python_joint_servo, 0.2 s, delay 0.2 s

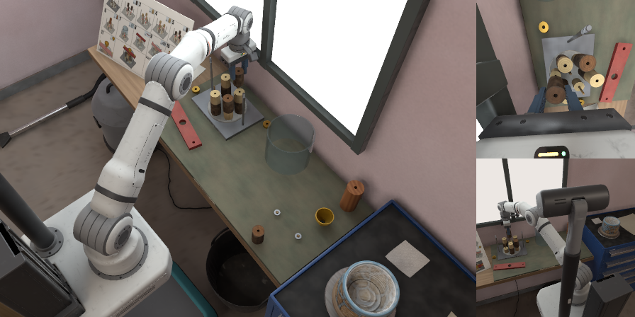R joints -21 53 57 0 70 -64, 716 249 175, 0 0 -100, -100 9 0, 37. Torso joints 529. Base. Camera 8 -555 1285, 36 41 -84, 75 -66 0
arm.servo_j([-0.363, 0.923, 0.998, 0.000, 1.223, -1.114])
arm.gripper.move(0.037)
torso.move(0.529)
base.move(0.000, 0.000, 0.000)

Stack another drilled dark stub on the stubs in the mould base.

arm.servo_j([-0.362, 0.950, 1.029, 0.000, 1.166, -1.114])
arm.gripper.move(0.031)
